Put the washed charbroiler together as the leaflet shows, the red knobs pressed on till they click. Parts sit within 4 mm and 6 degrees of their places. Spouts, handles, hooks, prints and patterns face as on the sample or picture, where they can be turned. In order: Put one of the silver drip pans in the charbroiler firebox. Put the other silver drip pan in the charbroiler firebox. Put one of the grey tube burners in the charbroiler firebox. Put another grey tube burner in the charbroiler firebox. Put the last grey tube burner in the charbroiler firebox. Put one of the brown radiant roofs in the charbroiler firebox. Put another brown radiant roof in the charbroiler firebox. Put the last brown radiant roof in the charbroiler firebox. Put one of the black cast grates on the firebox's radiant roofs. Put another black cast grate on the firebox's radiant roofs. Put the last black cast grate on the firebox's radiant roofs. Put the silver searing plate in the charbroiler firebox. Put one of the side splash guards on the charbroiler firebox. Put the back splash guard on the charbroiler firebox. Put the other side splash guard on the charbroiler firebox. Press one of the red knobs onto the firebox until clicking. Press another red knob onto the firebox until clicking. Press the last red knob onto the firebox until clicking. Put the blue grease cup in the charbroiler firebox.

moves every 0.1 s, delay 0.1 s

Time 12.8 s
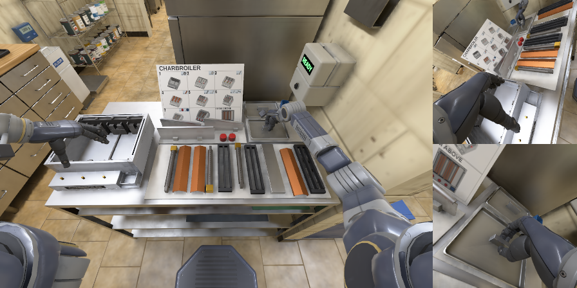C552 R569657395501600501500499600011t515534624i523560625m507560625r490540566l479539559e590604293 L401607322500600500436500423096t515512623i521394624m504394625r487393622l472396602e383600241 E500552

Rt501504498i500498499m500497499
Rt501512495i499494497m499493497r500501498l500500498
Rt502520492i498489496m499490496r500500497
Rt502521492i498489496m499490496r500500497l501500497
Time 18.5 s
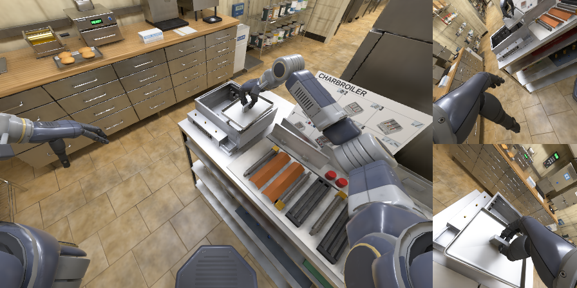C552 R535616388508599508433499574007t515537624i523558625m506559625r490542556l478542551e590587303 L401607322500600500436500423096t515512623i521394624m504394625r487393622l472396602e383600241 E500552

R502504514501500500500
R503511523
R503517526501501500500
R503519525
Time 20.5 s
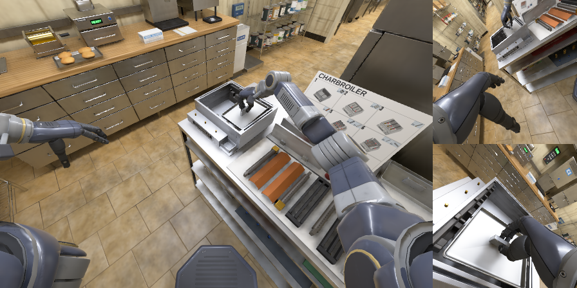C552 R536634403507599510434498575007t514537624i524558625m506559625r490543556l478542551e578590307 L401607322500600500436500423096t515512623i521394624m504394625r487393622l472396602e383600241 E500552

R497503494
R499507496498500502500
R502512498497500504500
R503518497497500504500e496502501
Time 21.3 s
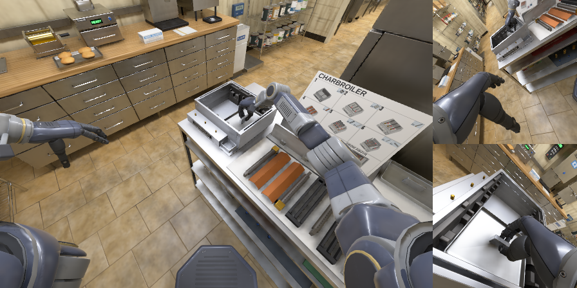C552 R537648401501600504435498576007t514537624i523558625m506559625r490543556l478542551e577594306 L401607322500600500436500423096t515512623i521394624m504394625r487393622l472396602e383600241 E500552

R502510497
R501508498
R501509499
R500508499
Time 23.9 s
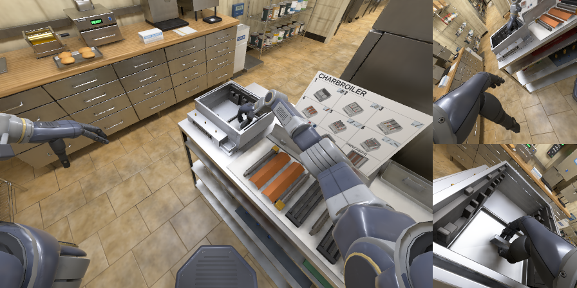C552 R537655401499600503435497576019t514530624i523564625m506565625r490543557l478542552e573596306 L401608322500600500436500423096t515512623i521394624m504394625r487393622l472396602e383600241 E500552

Rr500497504
Rr500498504l500500502
Rl500500502
hold
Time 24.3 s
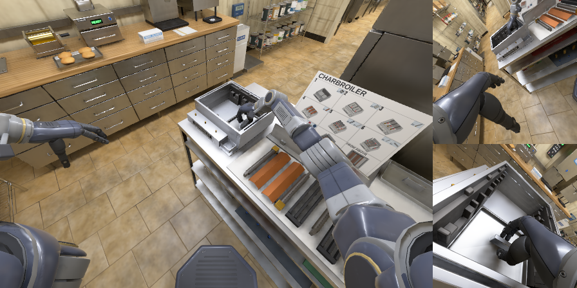C552 R537655401499600503435497576026t515526624i523568625m506567625r490539563l479539558e573596306 L401608322500600500436500423096t515512623i521394624m504394625r487393622l472396602e383600241 E500552

Rr500501501
Rr500501501
Rr500501501
hold
hold
R501499498
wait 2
Rt500498500i501501500m500502500
R500496498t500497500i501503500m500503500
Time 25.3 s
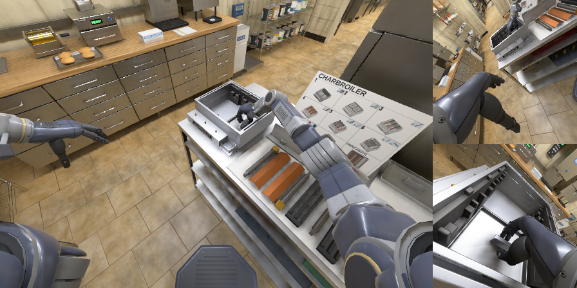C552 R537655401499600503435497576027t515526624i523568625m506568625r490540566l478539559e573596306 L401608322500600500436500423096t515512623i521394624m504394625r487393622l472396602e383600241 E500552

R501491498i500503500
R501478498
R502464498
R505451496500501500500
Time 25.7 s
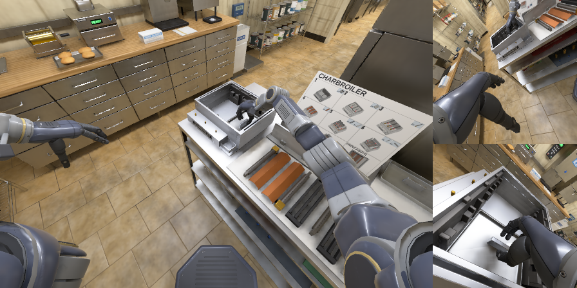C552 R537648401499600503435497576032t515523624i524571625m506570625r490540566l478539559e575596306 L401608322500600500436500423096t515512623i521394624m504394625r487393622l472396602e383600241 E500552

R510443494499503500500
R522442488499506500500e527482496
R535447482500509500500e536486488
R547461475500512501500e539495480
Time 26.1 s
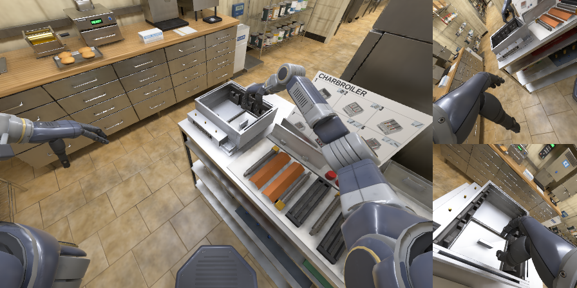C552 R544624398500600503440498580032t515523624i523571625m506570625r490540566l478539559e584589305 L401608322500600500436500423096t515512623i521394624m504394625r487393622l472396602e384600241 E500552

R553474472499515501500e537502474
R556487471499515500500e533507471
R556496471499515500500e529510469
R555500471499515500500e526510467
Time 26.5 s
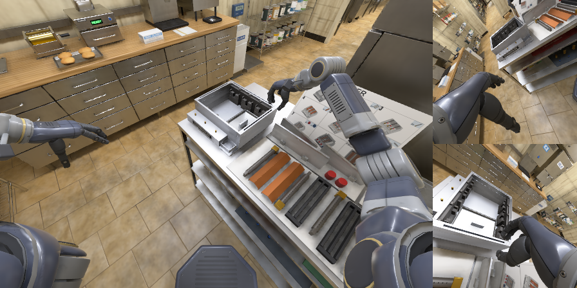C552 R566615386500600503459497591032t515523624i523571625m506570625r490540566l478539559e600590294 L401607322500600500436500423096t515512623i521394624m504394625r487393622l472396602e383600241 E500552

R555501471499515500500e522510467
R555500471499515500500e519508468
R555500471499515500500e517506469
R556500471499516500500e514506470
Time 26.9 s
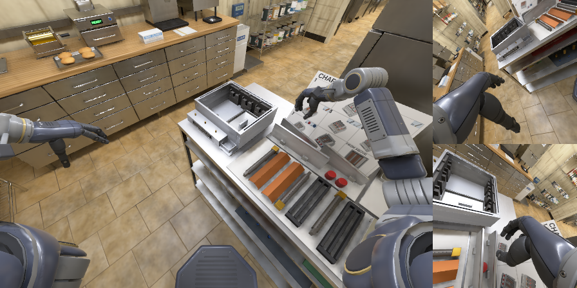C552 R591615374500600502481498598032t515523624i523571625m506570625r490540566l478539559e611594279 L401607322500600500436500423096t515512623i521394624m504394625r487393622l472396602e383600241 E500552

R555500471499516500500e512505471
R555500471499515500500e510504472
R555499471500515500500e508503474
R555499471500515500500e507501475
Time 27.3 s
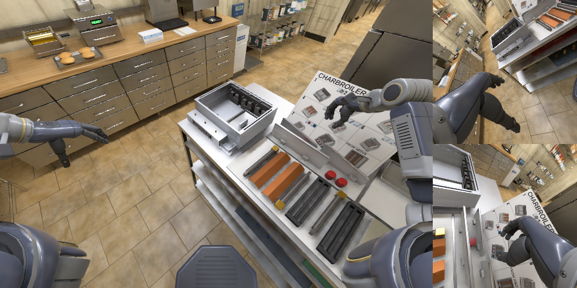C552 R615615361500600501505499600032t515523624i523571625m506570625r490540566l478539559e616597266 L401607322500600500436500423096t515512623i521394624m504394625r487393622l472396602e383600241 E500552

R554500471499515500500e506500478
R555500471499515500500e505499481
R555500471500515500500e505497482
R555499471500515500500e505495484
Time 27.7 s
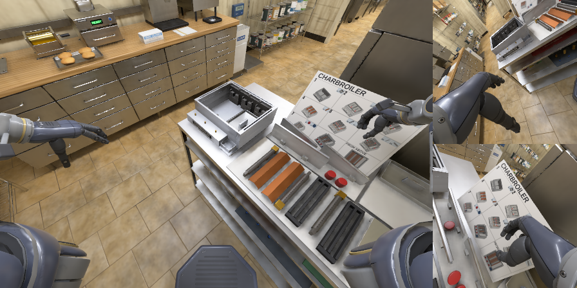C552 R639615349500600501528499596032t515523624i523571625m506570625r490540566l478539559e619597255 L401607322500600500436500423096t515512623i521394624m504394625r487393622l472396602e383600241 E500552

R554499471500516500500e505494487
R554499471500516499500e505493490
R555501471499515499500e505492492
R555504471499515500500e505491495
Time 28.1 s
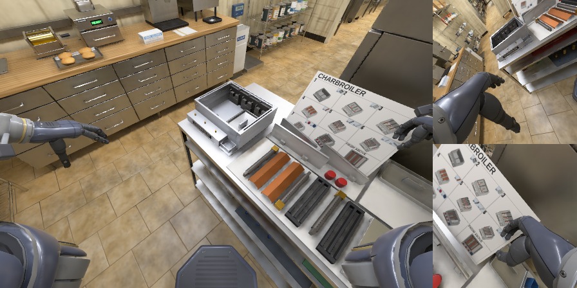C552 R664615336500600500550500587032t515523624i523571625m506570625r490540566l478539559e621595249 L401608322500600500436500423096t515512623i521394624m504394625r487393622l472396602e383600241 E500552

R554510472500515500500e503493497
R553523472500515499500e501497498
R551535472500515499500
R542544477500512500500
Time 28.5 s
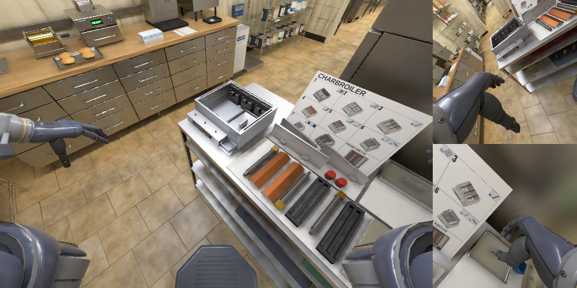C552 R688623324499600500568501573032t515523624i523571625m506570625r490540566l478539559e622592247 L401607322500600500436500423096t515512623i521394624m504394625r487393622l472396602e383600242 E500552

R531548483500509500500
R518544490500505499500
R507535496500502498500
R501521499500501499500
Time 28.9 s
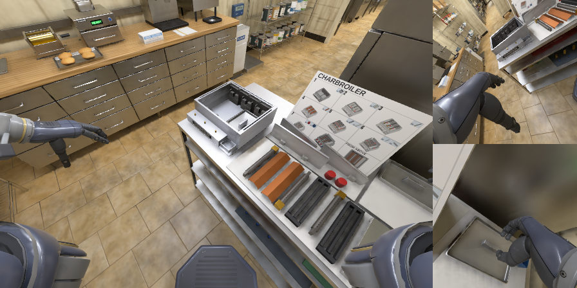C552 R699642317499600500576501565032t515523624i523571625m506570625r490540566l478539559e621594251 L401607322500600500436500423096t515512623i521394624m504394625r487393622l472396602e383600241 E500552

R499509500
hold
R499501499
hold
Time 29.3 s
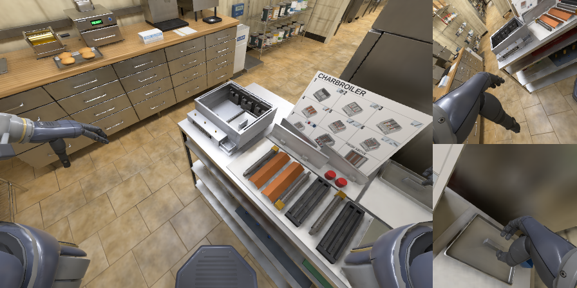C552 R700646318499600500577501564032t515523624i523571625m506570625r490540566l478539559e620596252 L401607322500600500436500423096t515512623i521394624m504394625r487393622l472396602e383600241 E500552

hold
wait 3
R498498500
hold
R498499499
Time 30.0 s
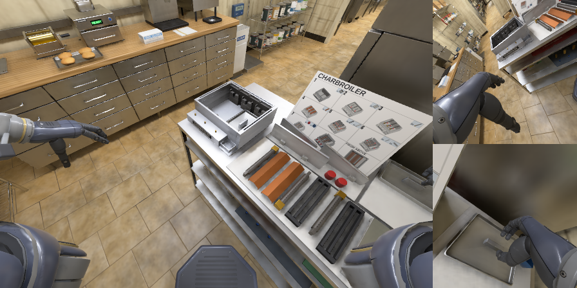C552 R700646318499600500577501564032t515523624i523571625m506570625r490540566l478539559e620596252 L401607322500600500436500423096t515512623i521394624m504394625r487393622l472396602e383600241 E500552

hold
hold
R499503499
R499506500
